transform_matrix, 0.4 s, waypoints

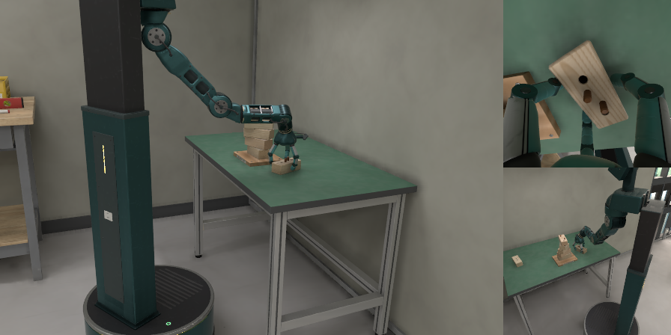R 521 -295 28, 0 0 -100, -94 -35 0, 75, tips 0 -43 153, 42 24 153, -39 22 153. Base. Camera -1080 -1298 598, 77 57 -30, 60 -80 3
matrix: 0.350 -0.937 0.001 0.521 -0.937 -0.350 0.002 -0.295 -0.002 -0.002 -1.000 0.028; gripper: 0.075; thumb: 0.000 -0.043 0.153; index: 0.042 0.024 0.153; middle: -0.039 0.022 0.153
base: 0.000 0.000 0.000

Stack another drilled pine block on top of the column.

matrix: 0.350 -0.937 0.002 0.521 -0.937 -0.350 0.002 -0.295 -0.001 -0.002 -1.000 0.035; gripper: 0.046; thumb: 0.000 -0.022 0.146; index: 0.006 0.003 0.139; middle: -0.004 0.002 0.139
